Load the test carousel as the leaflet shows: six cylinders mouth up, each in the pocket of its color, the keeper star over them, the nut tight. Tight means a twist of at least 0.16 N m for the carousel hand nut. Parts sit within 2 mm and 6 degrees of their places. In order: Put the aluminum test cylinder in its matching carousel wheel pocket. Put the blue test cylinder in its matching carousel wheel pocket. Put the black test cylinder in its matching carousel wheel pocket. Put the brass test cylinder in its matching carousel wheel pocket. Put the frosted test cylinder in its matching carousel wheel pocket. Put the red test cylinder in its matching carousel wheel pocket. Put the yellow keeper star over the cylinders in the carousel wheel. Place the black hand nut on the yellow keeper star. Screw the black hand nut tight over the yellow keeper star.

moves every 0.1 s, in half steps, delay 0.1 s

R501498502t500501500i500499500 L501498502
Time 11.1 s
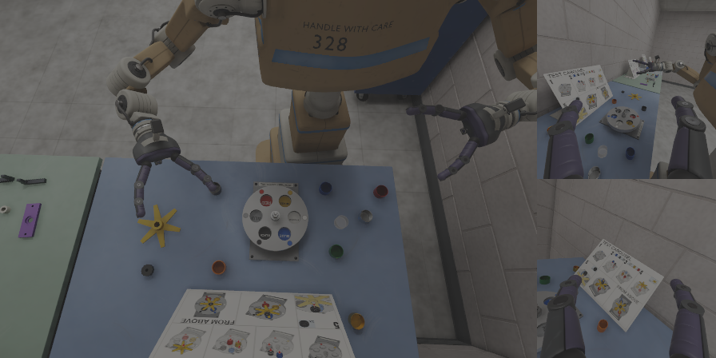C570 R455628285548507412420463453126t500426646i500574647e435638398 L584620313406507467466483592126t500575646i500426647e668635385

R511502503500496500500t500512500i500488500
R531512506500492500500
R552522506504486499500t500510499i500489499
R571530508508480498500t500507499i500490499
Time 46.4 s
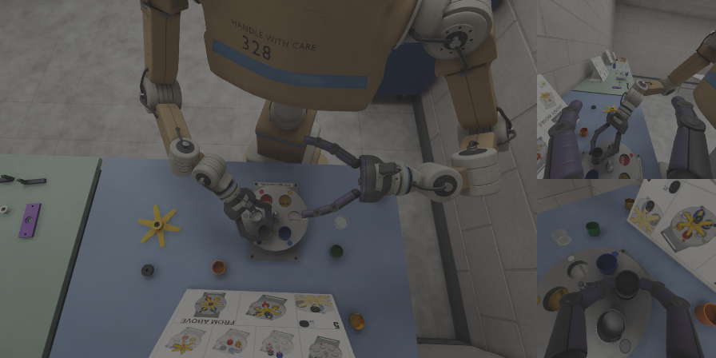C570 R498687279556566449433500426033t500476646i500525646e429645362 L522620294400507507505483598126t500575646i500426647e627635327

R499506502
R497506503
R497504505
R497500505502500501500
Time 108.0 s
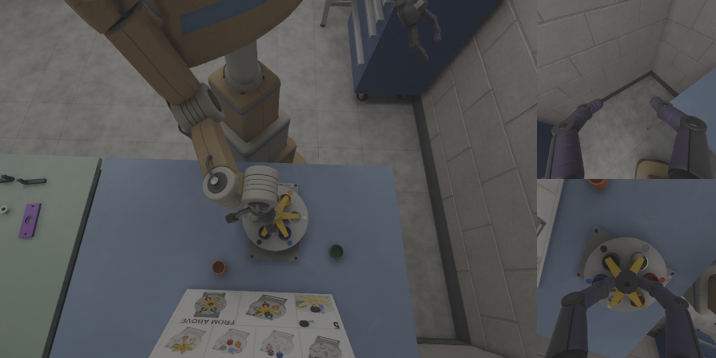C570 R499675287500600500453500588028t500478646i500523646e462622334 L611635394565561455443500418069t500543646i500458647e525629459

R532508516500488500500
R515512508
R506510505t500510496i500484495
R499504502499500498500t500506498i500490497
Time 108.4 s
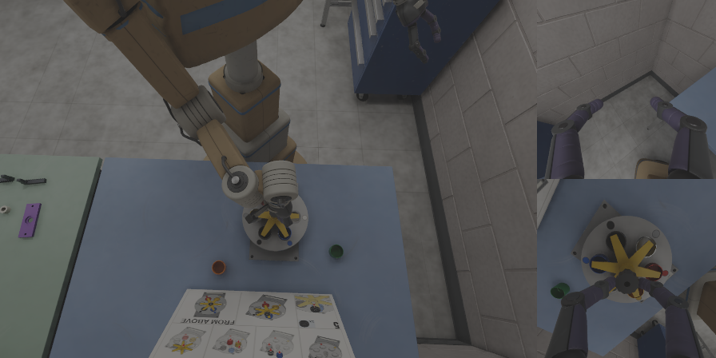C570 R507677290499600500442499581028t500478646i500523646e462621331 L611635394565561455443499418069t500543646i500458647e525629459

Rt500505498i500492498
hold
hold
hold
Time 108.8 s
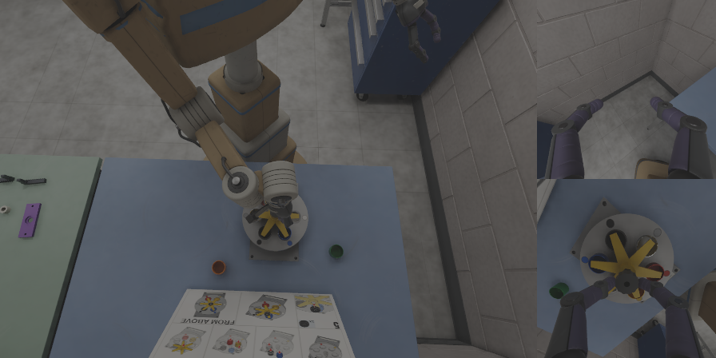C570 R507678290500600500442500581030t500477646i500523646e462621331 L611635394565561455443500418069t500543646i500458647e525629459

hold
R496498499
hold
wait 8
R501500502
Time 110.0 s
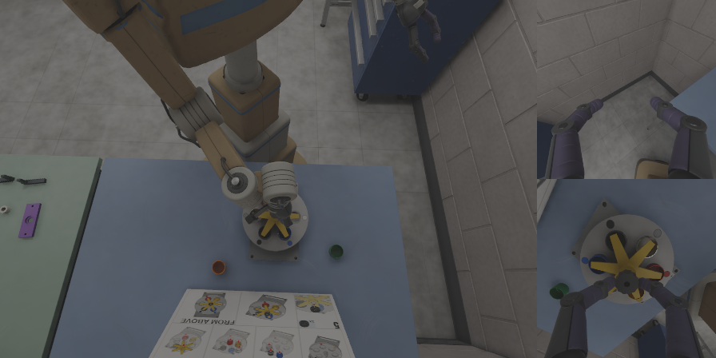C570 R507678290500600500442500581030t500477646i500523646e462621331 L611635394565561455443500418069t500543646i500458647e525629459

R501502502499500502500
R499500502
R499500502500500500500
R497502503
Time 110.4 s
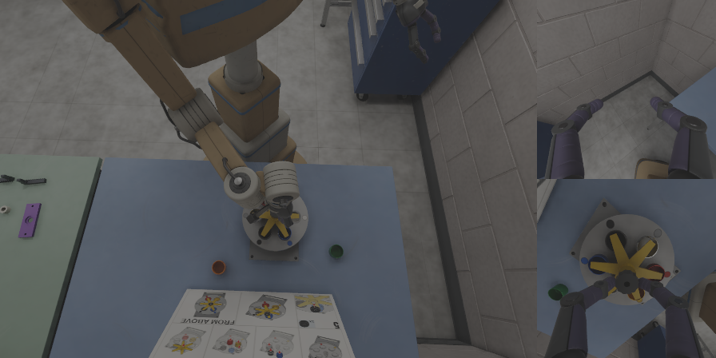C570 R507678290499600499442500581030t500477646i500523646e461621330 L611635394565561455443500418069t500543646i500458647e525629459

hold
R498500501
R500502500
R498504501
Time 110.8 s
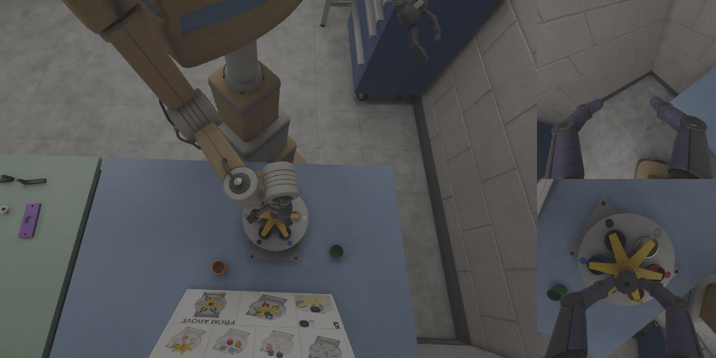C570 R507679290499600500442500581030t500477646i500523646e461621330 L611635394565561455443500418069t500543646i500458647e525629459

R498506501
R499508502
R498506501
hold
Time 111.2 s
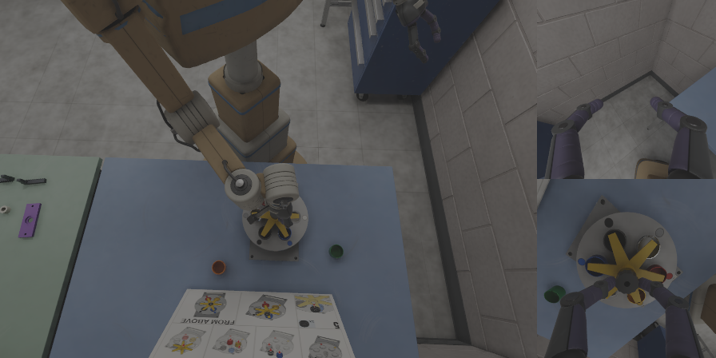C570 R507681290499600500442500581030t500478645i500523646e460621329 L611635394565561455443500418069t500543646i500458647e525629459

Ri500490498
Rt500507498i500488497
Rt500509498i500486496
R498498501499520498500t500511497i500483495
R498498501499564498500t500512496i500481493
R499498502500600500500i500480493
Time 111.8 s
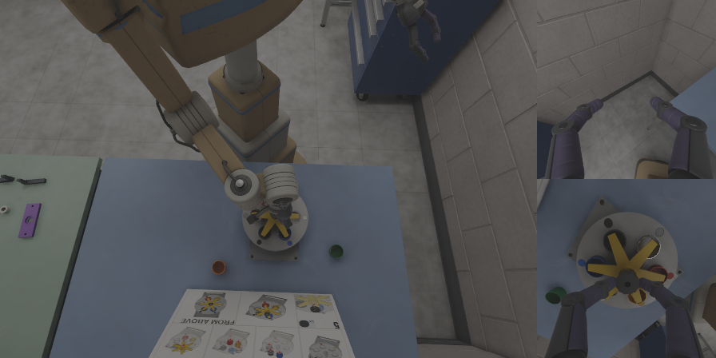C570 R507681290500600500452500588029t500479645i500524646e459622329 L611635394565561455443499418069t500543646i500458647e525629459

R497500503500612500500
R497500503498612501500
R499498502498610501500i500481494
R499498502499612498500
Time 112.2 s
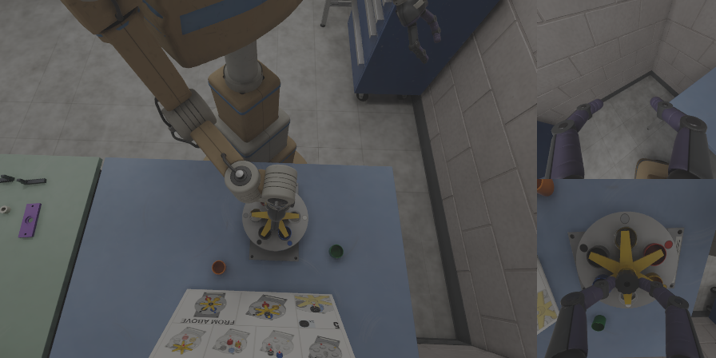C570 R507681290499600500521500598028t500478646i500523646e457623332 L611635394565561455443500418069t500543646i500458647e525629459

R499498502499612498500
R499498502498608501500
R499498502498610501500
R499498502500610500500
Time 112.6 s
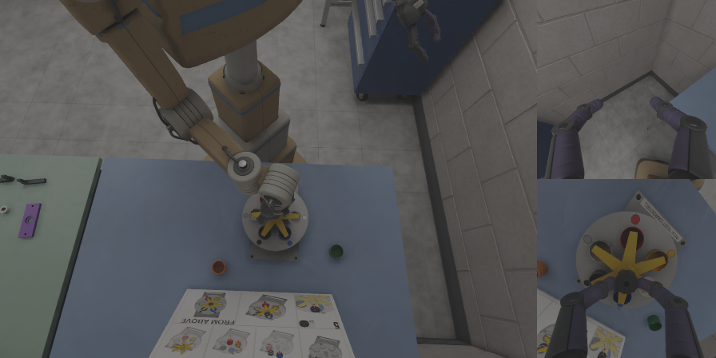C570 R507681290499600500587501549028t500477646i500522646e455625333 L611635394565561455443500418069t500543646i500458647e525629459

R501498502499610498500
R501498502498610499500
R501498504498610501500
R501498504500610500500
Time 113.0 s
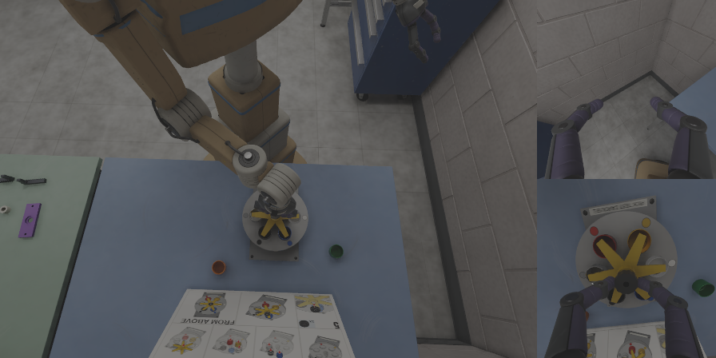C570 R506681290500600499595500468028t500477646i500522646e454625333 L611635394565561455443500418069t500543646i500458647e525629459

R501498502499610498500
R501498502498610499500
R502498501498610501500
R502498501500610500500
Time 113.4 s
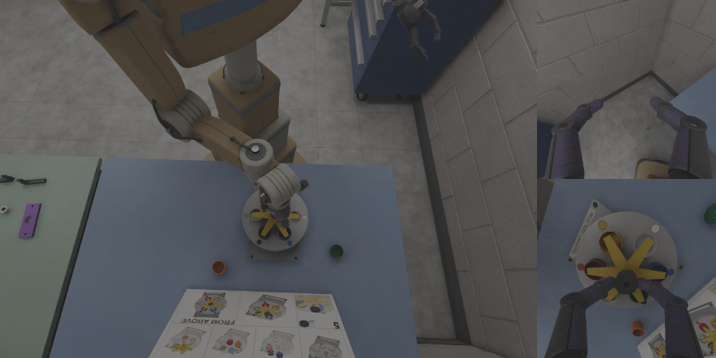C570 R506681290500600500540500408028t500477646i500522646e454625332 L611635394565561455443500418069t500543646i500458647e525629459

R502498501499612498500
R502498501498612499500
R502498499498612501500
R500498500500610500500
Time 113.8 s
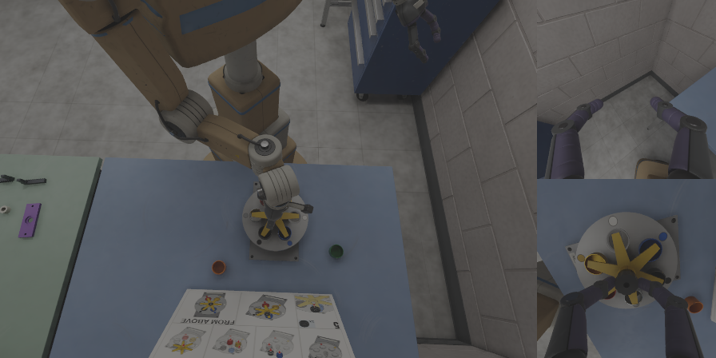C570 R506682290500600500449500414028t500477646i500522646e457623330 L611635394565561455443500418069t500543646i500458647e525629459

R502498499500610500500
R502498499498610501500
R500498500498610501500
R500498500498610501500e514494498
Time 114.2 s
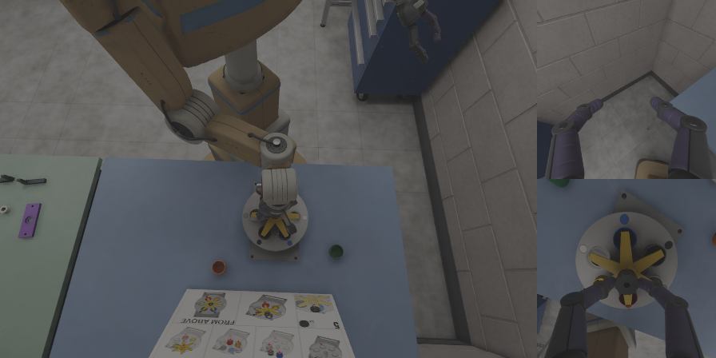C570 R507682291500600500405500470028t500478645i500522646e461621329 L611635394565561455443499418069t500543646i500458647e525629459

R500498500500610500500e502500499
R499498498500610500500e502498499
R498498499500612500500e504498501
R498498501500590500500
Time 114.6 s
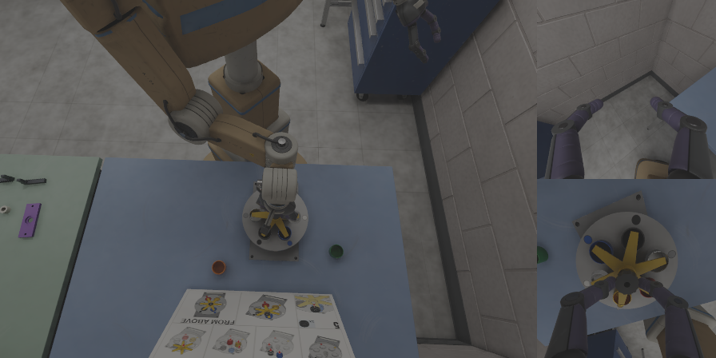C570 R507682290500600500414500551028t500478645i500523646e462621329 L611635394565561455443499418069t500543646i500458647e525629459

R498498501500548500500
hold
R498498501
hold
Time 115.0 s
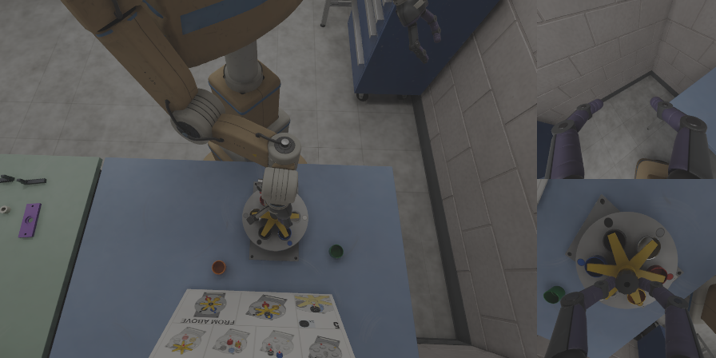C570 R507682290499600500442500581028t500478645i500523646e463620328 L611635394565561455443499418069t500543646i500458647e525629459

Rt500507498i500489497
Rt500501500i500499500
Rt500498500i500502500
Rt500496500i500503500
Rt500496500i500503500
Rt500497500
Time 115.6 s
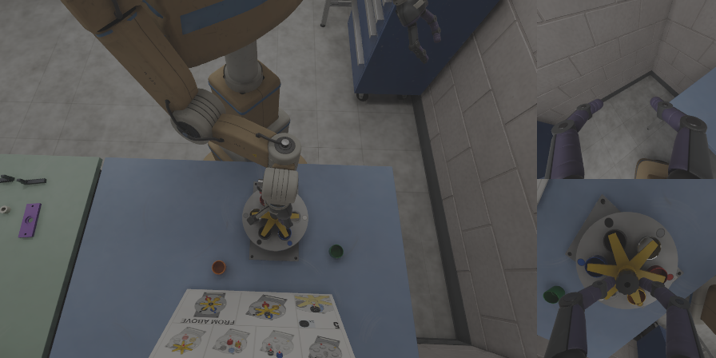C570 R507682290499600500441500581034t500475646i500526647e463620328 L611635394565561455443499418069t500543646i500458647e525629459

Rt500498500i500502500
Rt500498500
R498496501500480500500
R498498501500436500500
R498498501500402500500
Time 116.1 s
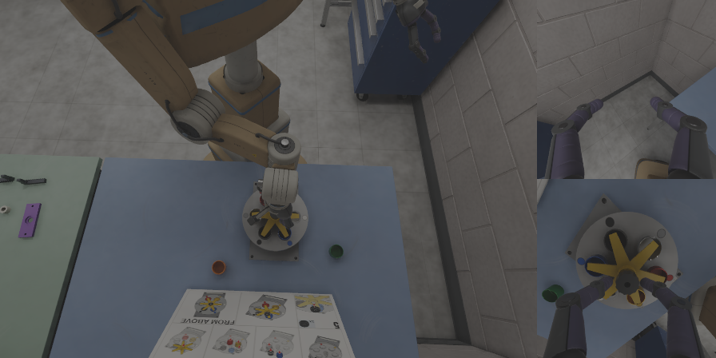C570 R507682290499600500437500577040t500472646i500528647e463620328 L611635394565561455443499418069t500543646i500458647e525629459

R496498501500392500500
R497496503500388500500
R499496502502388499500
R498498501501390498500
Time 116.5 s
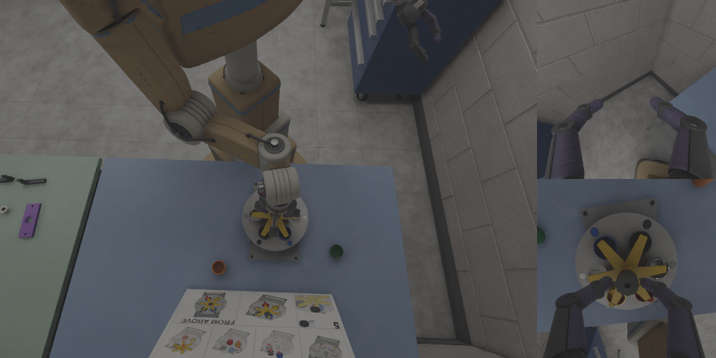C570 R507682290499600499401499510040t500471646i500528647e458622329 L611635394565561455443499418069t500543646i500458647e525629459

R498498501501392498500
R498498501500392500500
R498498501500390500500
R498498501502390499500
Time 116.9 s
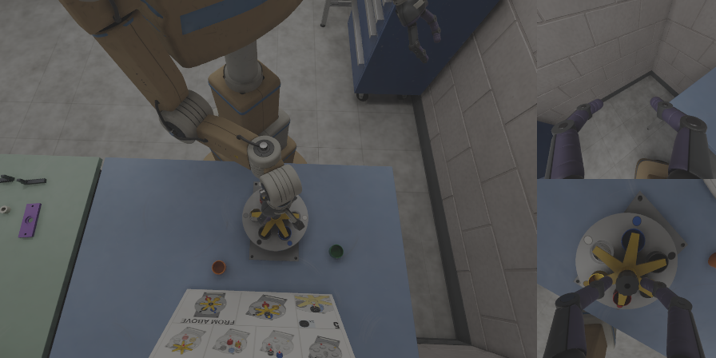C570 R507682290499600499426499433040t500471646i500528647e455624331 L611635394565561455443499418069t500543646i500458647e525629459

R498498501502390499500
R498496501502390499500
R499496502502390499500
R499498502502388499500
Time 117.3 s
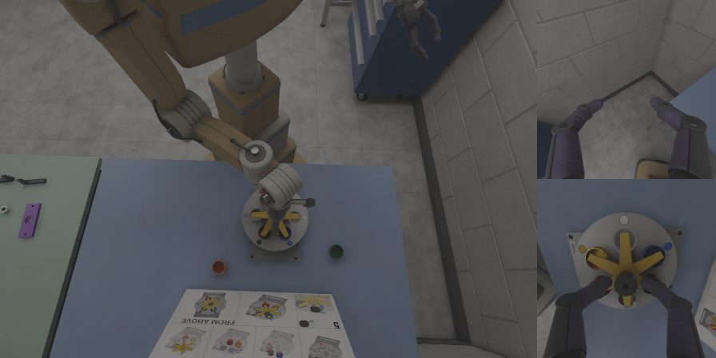C570 R507682290499600500500500400040t500471646i500528647e454625332 L611635394565561455443500418069t500543646i500458647e525629459

R498498501501390498500
R498498501502390499500
R498498501500392500500
R498498501500392500500
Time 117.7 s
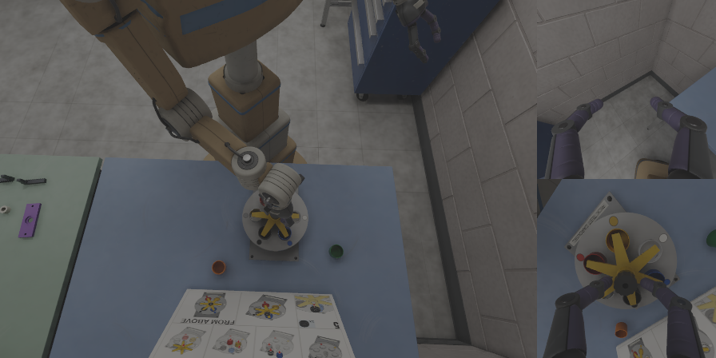C570 R507682290499600500575500434040t500471646i500528647e454625333 L611635394565561455443499418069t500543646i500458647e525629459

R498498501502392499500
R498496501502390499500
R499496502500388500500
R499498502501390502500e516490483
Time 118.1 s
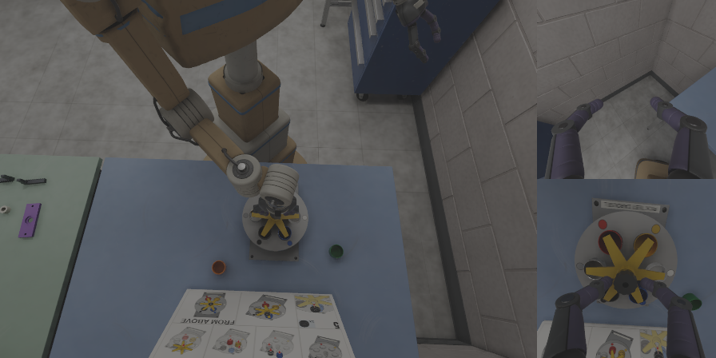C570 R507682290500600500599500511040t500471646i500528647e456624332 L611635394565561455443499418069t500543646i500458647e525629459

R498498501501392502500
R498496501502392499500
R498496501502392499500
R499496502500390500500
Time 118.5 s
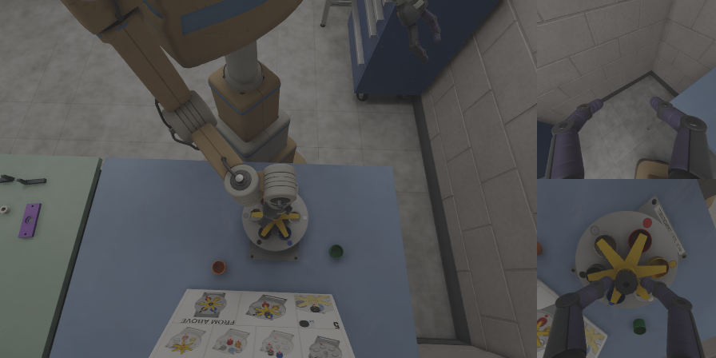C570 R507682290500600499559501581040t500471646i500528647e458622330 L611635394565561455443499418069t500543646i500458647e525629459

R498498501501390502500e508488479
R498498501501388502500e505494488
R498496501502390501500e503496495
R499496502502410499500
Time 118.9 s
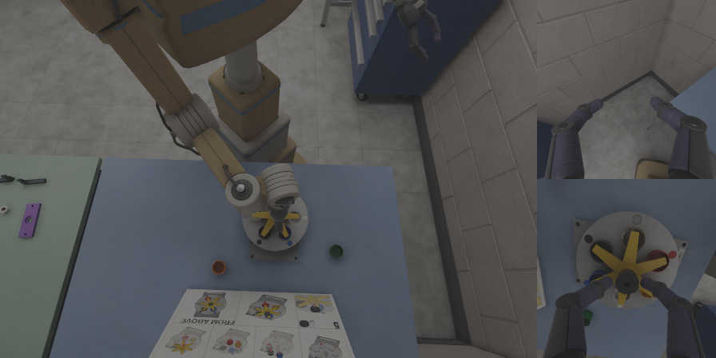C570 R507682290499600499479501598040t500471646i500528647e460621326 L611635394565561455443500418069t500543646i500458647e525629459

R499496502500452500500
hold
hold
Rt500504500i500495500
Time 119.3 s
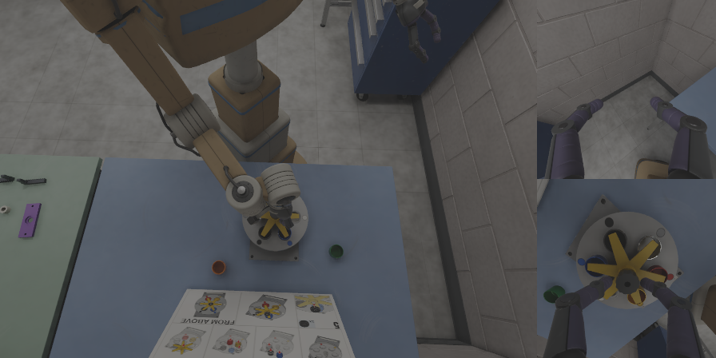C570 R507682290499600499441500581040t500471646i500528647e461620325 L611635394565561455443500418069t500543646i500458647e525629459

hold
Rt500504500i500495500
Rt500504500i500499500
Rt500504501
R498498501t500501501
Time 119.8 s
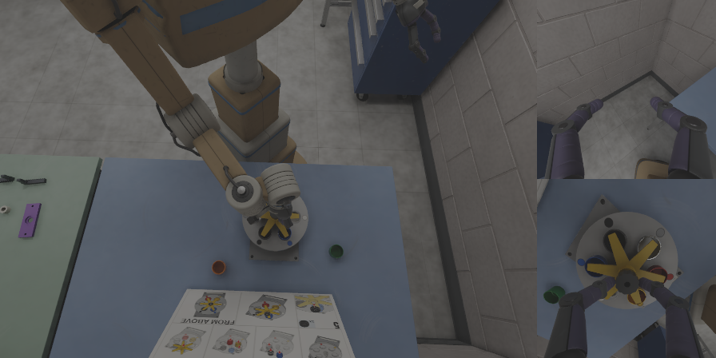C570 R507682290499600499442500581032t500477646i500525647e461620326 L611635394565561455443499418069t500543646i500458647e525629459

Rt500503499i500491498
Rt500507497i500485496
R499498502500504500500t500506497i500487496
R498498501499542498500t500507497i500487496
R498496501499586498500t500508498
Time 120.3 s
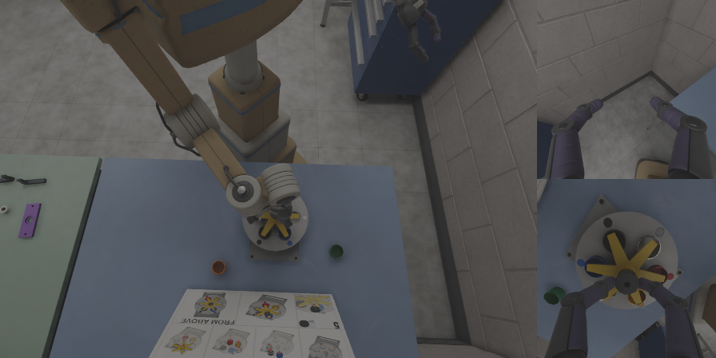C570 R507682290499600500452500588029t500478645i500523646e460620326 L611635394565561455443500418069t500543646i500458647e525629459

R498496501500608500500
R498498501498610501500t500510497i500485495
R499496502498608501500t500511497i500483495
R499496502498610499500t500512496i500481494
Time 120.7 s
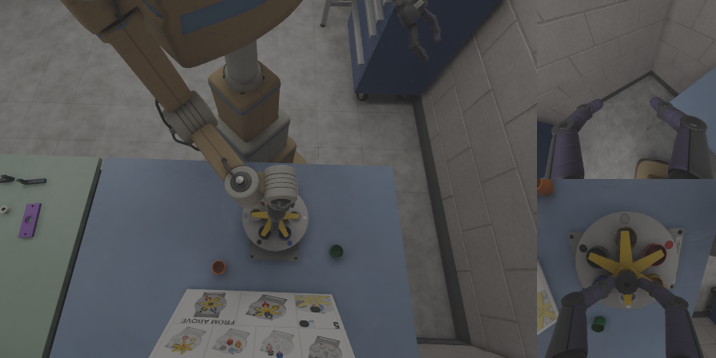C570 R507682290499600500533500595028t500477646i500522646e458623330 L611635394565561455443500418069t500543646i500458647e525629459

R499498502498608499500t500514495i500481493
R499498502498612499500
R501496502500610500500
R501498502500610500500
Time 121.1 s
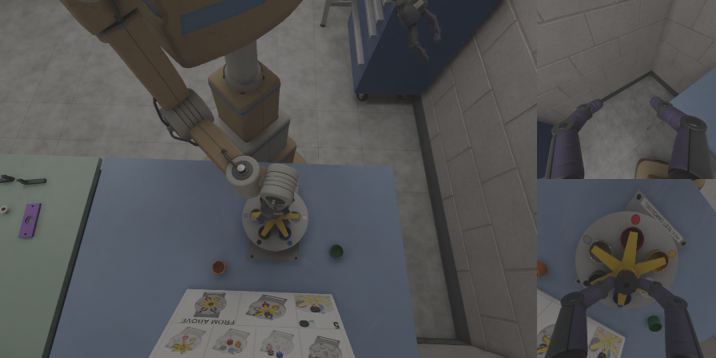C570 R507682290499600500587501549028t500477646i500522646e456624332 L611635394565561455443500418069t500543646i500458647e525629459

R501498502498610499500
R499496502498612499500
R501496502499610498500
R501498502500610500500
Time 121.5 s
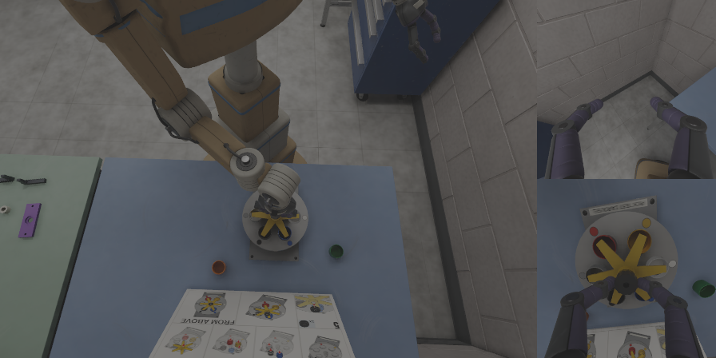C570 R506682290500600500595500468028t500477646i500521646e454625333 L611635394565561455443500418069t500543646i500458647e525629459

R501496502498610501500
R501496502498612501500
R501498502498610499500
R501496502498610499500
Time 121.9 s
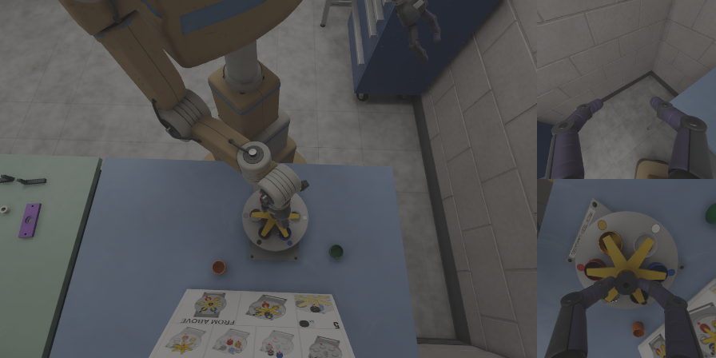C570 R506682290499600500539500408028t500477646i500521646e454625333 L611635394565561455443500418069t500543646i500458647e525629459

R502496501500610500500
R502496499500610500500
R502496499498608501500
R502496499498610501500
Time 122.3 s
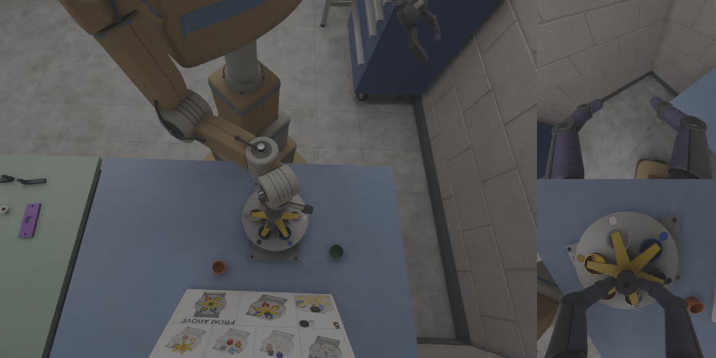C570 R506682290500600500458500409028t500478646i500522646e455624332 L611635394565561455443500418069t500543646i500458647e525629459

R502496499498610501500
R500496500498610501500
R500496500498610501500
R500496500498612501500
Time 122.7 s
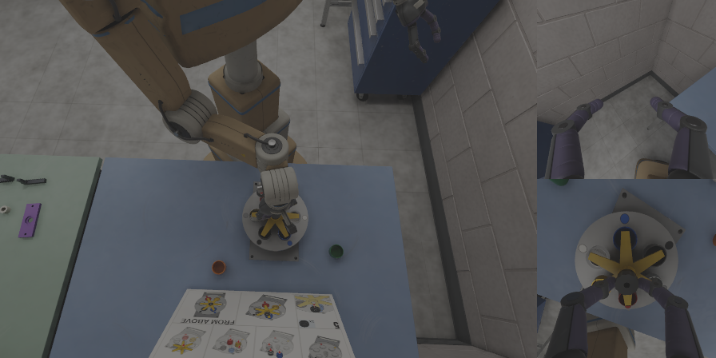C570 R507682291500600500405500470028t500478646i500522646e458623330 L611635394565561455443500418069t500543646i500458647e525629459

R500496500498610501500
R500496500500610500500e515492496
R499496498500610500500e506498498
R499496498498604501500e506496498
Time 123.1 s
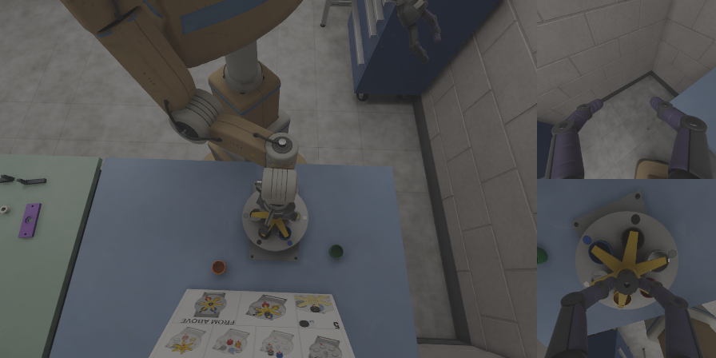C570 R507682291500600500414500551028t500478646i500522646e462621329 L611635394565561455443499418069t500543646i500458647e525629459

R498496501498568501500
R498496501500528500500
Rt500511496i500484495
Rt500507498i500490498
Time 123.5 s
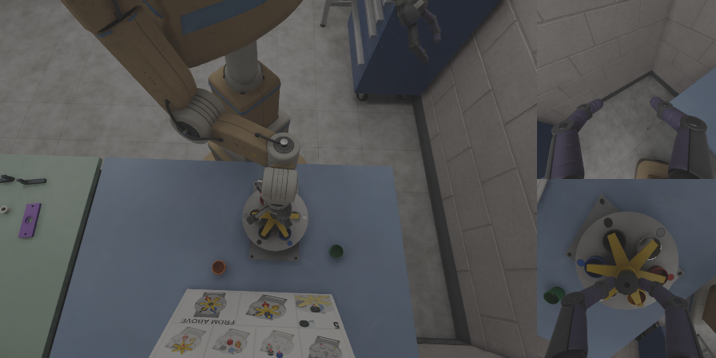C570 R507682290500600500442500581028t500478646i500522646e463620329 L611635394565561455443499418069t500543646i500458647e525629459

Rt500505499i500493499
Rt500502499i500497499
Rt500499500i500500499
Rt500497500i500502500
Rt500496500i500504500
Rt500496500
hold
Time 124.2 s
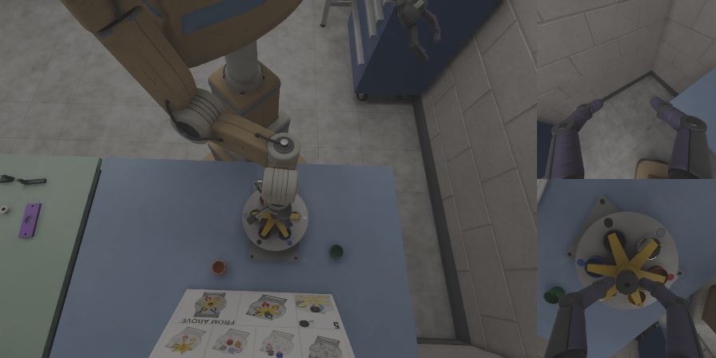C570 R507682290500600500442500581036t500474646i500526647e463620329 L611635394565561455443499418069t500543646i500458647e525629459

Rt500498500
R498498501500494500500
R498498501500458500500
R499498502500416500500
R498496501500394500500
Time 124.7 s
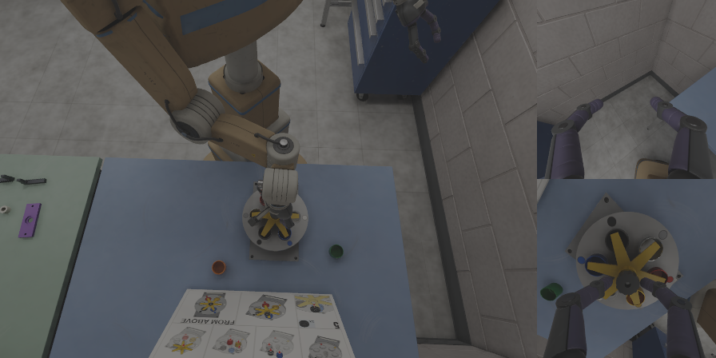C570 R507682290499600500425500566040t500471646i500528647e461621329 L611635394565561455443499418069t500543646i500458647e525629459

R496496501500390500500
R496498501502388499500
R498498501502392499500
R498498501500390500500
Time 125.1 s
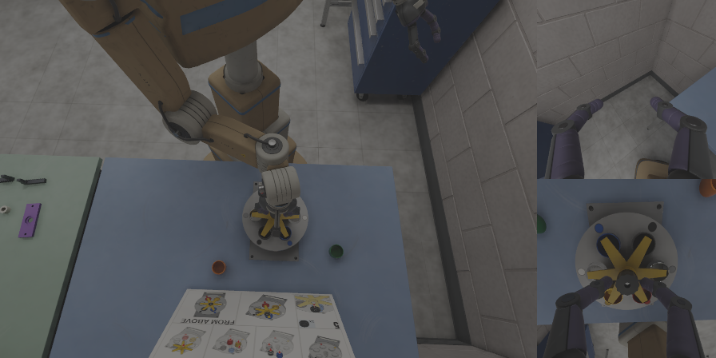C570 R507682290499600500401499489040t500471646i500528647e457623330 L611635394565561455443499418069t500543646i500458647e525629459

R498496501499390498500
R499498502501388498500
R499498502502390499500
R498498501502388499500
